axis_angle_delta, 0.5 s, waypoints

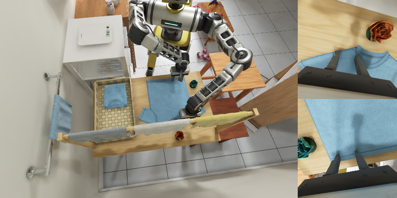R 286 114 14, 0 0 -100, 37 -93 0, 45. L 562 224 16, 17 7 -98, 37 -93 0, 45. Base. Camera 838 57 885, -38 -10 -92, -25 97 0

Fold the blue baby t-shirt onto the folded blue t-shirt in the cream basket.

right position: 0.1 -0.3 -0.2; rotation: 0.38 0.91 -0.15 0.1; gripper: 3.5
left position: 0.1 -0.3 -0.3; rotation: 0.49 -0.74 -0.46 0.1; gripper: 3.5
base: 0.0 0.0 0.0
